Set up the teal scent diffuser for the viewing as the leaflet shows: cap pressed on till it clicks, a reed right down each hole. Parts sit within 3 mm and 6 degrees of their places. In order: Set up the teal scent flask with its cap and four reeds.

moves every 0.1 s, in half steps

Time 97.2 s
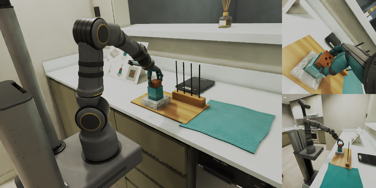C525 R512596486500600502571499570044t513509604i518565605m503566605e465517401

R501504497t501518498i500489499m500493499
R501494497t501514499i500492499m501495499
R501486497t501513499i500493499
R499486498t501517498i500489499m500493499
Rt502526495i499484497m500490498
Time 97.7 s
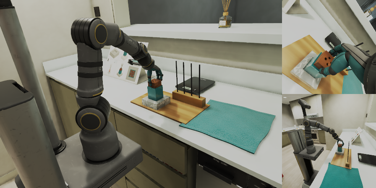C525 R512595486499600501571500570045t513508604i518566605m504566605e463517401

Rt503538490i499476494m500486497
R502496499t503539489i499476493m501486496
Rt503537489
Rt502534491i500478495m500487497
Rt501530493i500481496m500489497
Rt501524496i500485497m500491498
Rt500518497i499488498m500493498
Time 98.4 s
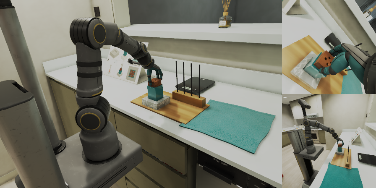C525 R512594486499600501571500570044t513509605i518566605m503566606e462517401

Rt500514499i499491499m500494499
Rt500511499i500493499m500495499
Rt500512499
Rt501520497i500488498m500493498
R502504499t502531493i499481496m500489497
R502508499t503540488i499475493m501486496
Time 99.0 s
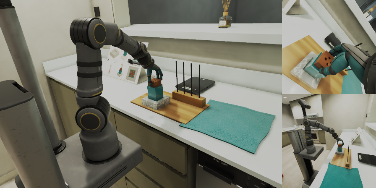C525 R512595486499600501571500570044t513509605i518565605m503566605e463517401

R502508499
Rt502537489i500476493
Rt502533492i500479495m500487497
Rt501527494i499482496m500490497
Rt501520497i499487498m500492498
